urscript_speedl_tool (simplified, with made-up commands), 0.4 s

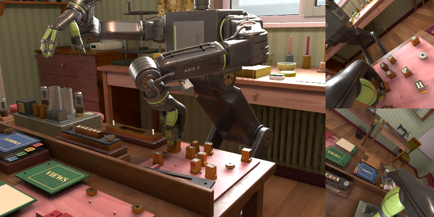R -314 86 1075, 0 100 0, -74 0 -67, 96, tips 15 -12 123, 21 106 124, 4 106 125, -13 107 122, -28 104 102. L 24 312 850, -1 100 0, -55 0 -83, 7, tips 15 -31 124, 16 -63 125, 7 -44 64, -10 -41 57, -21 -41 52. Base. Camera 375, -1 25 97, 100 3 0

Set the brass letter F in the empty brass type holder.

right: speedl(in_tool([0.000, 0.000, 0.000, 0.00, 0.00, 0.00]), a=5)
right: rq_move(0)
right: set_thumb([0.000, 0.000, 0.000])
right: set_index([0.000, 0.000, 0.000])
right: set_middle([0.000, 0.000, 0.000])
right: set_ring([0.000, 0.000, 0.000])
right: set_little([0.000, 0.000, 0.000])
left: speedl(in_tool([-0.119, -0.045, -0.078, -0.02, 0.00, -1.17]), a=5)
left: rq_move(255)
left: set_thumb([0.000, 0.000, 0.000])
left: set_index([0.000, 0.000, 0.000])
left: set_middle([0.000, -0.003, -0.002])
left: set_ring([-0.002, -0.002, 0.000])
left: set_little([-0.001, -0.002, -0.002])
set_base([0.000, 0.000, 0.000])
